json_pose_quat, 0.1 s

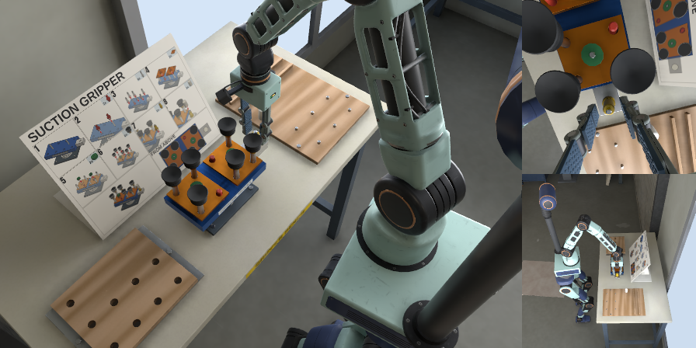R 423 -143 928, 0 0 -100, 99 -15 1, 40. Base. Camera 43 483 1794, 29 -50 -82, -86 -51 0
{"arm": {"position": [0.423, -0.143, 0.928], "rotation": [0.002, 0.757, 0.654, 0.001], "gripper": 0.040}, "base": [0.000, 0.000, 0.000]}

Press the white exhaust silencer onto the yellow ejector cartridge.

{"arm": {"position": [0.424, -0.148, 0.966], "rotation": [0.002, 0.757, 0.654, 0.002]}}
